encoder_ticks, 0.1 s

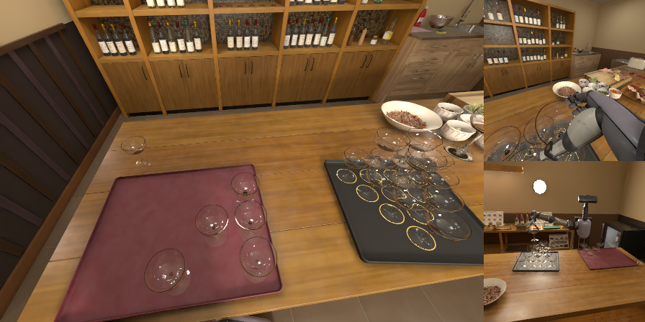R joints 141 69 51 49 -57 -59 28, 560 -518 1260, 46 54 -70, 76 -65 0, 81, tips 10 -8 104, 18 89 103, 3 89 102, -12 83 102. Torso joints 825. Base. Camera 130 7 1499, 68 9 -72, 13 -99 0
3654,2829,2628,2601,1402,1377,2362,81,10,-8,104,18,89,103,3,89,102,-12,83,102,825,0,0,2048

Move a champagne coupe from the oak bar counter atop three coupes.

3625,2886,2626,2638,1392,1426,2340,69,11,2,106,18,85,105,3,84,103,-11,82,102,825,0,0,2048
